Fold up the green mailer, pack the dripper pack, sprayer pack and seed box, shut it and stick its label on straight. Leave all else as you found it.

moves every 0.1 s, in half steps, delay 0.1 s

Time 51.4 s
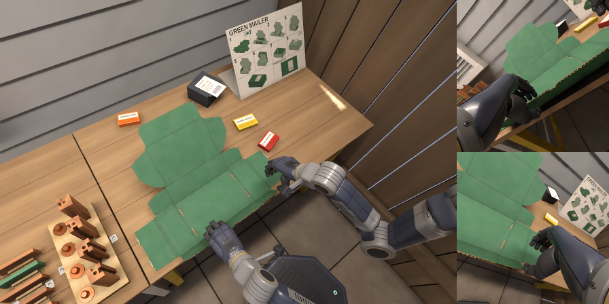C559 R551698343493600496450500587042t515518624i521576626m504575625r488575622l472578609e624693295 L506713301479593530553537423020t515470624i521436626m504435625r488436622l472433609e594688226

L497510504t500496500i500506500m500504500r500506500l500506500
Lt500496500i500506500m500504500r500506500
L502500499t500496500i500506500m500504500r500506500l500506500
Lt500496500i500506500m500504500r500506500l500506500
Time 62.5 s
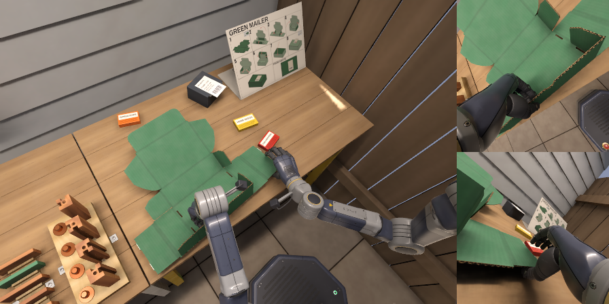C559 R553716369479579557472439574058t515510625i521583626m504584625r488584622l472586609e648695298 L501708309524592469552461424000t516461624i521447626m504448624r488452621l472450610e522682237

L513532486517500514500e548532458
Rt500501500 L511534487517500514500
R499494498501498502500 L509532488515500515500i501519491
R493464492501490502500 L507520492509500509500
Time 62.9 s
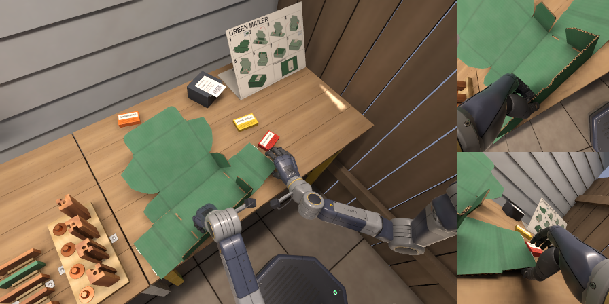C559 R553715369478579558472438573059t515510625i521583626m504584625r488584622l472586609e649695298 L502714307513598482555478420000t515461624i518447625m504449623r488453620l472450610e534689228

R483432486500480500500 L504520495t503473487i501516493m500503498r499500500
R470420478499472498500
R461424471500468500500
R456432465500466500500t501503500
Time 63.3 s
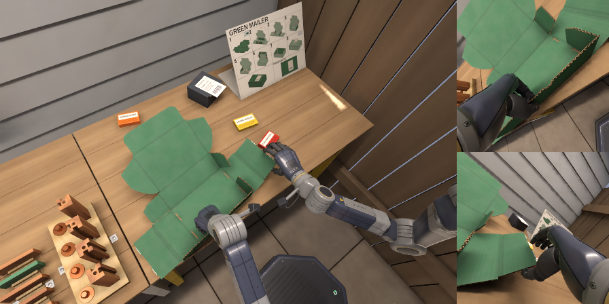C559 R548700364467579552458438567060t514509624i521583626m504584625r488584622l472586609e649695297 L503714307511598484556480419000t515461624i517448625m504449622r487453620l472450610e535690227

R450440459500468500500
R443450454500470500500
R442460452500474500500t501503500
R458478466500484500500t501503500
